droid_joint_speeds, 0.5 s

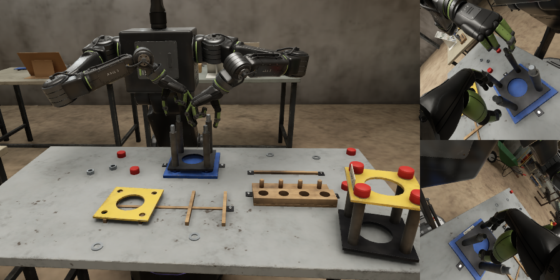R joints 73 13 -74 124 83 -73 -5, 233 92 998, 4 -1 -100, -36 93 -2, 54, tips 15 12 124, 24 81 125, 6 81 125, -10 41 63, -22 40 56. L joints 70 69 -68 118 116 -73 -54, 344 204 991, -2 -2 -100, 15 99 -3, 55, tips 15 -12 124, 24 -82 125, 6 -81 125, -10 -41 62, -22 -40 56. Torso joints 433. Base. Camera 1350 310 1359, -92 -8 -39, -8 100 -3

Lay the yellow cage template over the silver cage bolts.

[-0.06, 0.40, 0.14, -0.26, 0.23, -0.02, -0.51, 0.43, 0.000, 0.000, 0.000, 0.000, 0.000, 0.000, 0.000, 0.000, 0.000, 0.000, -0.004, 0.004, 0.000, 0.000, 0.003, -0.01, -0.51, -0.19, -0.52, -0.24, 0.11, -0.07, 0.43, 0.000, 0.000, 0.000, 0.000, 0.000, 0.000, 0.000, 0.000, 0.000, 0.000, 0.001, 0.006, 0.002, 0.004, 0.006, 0.002, 0.000, 0.000, 0.000]
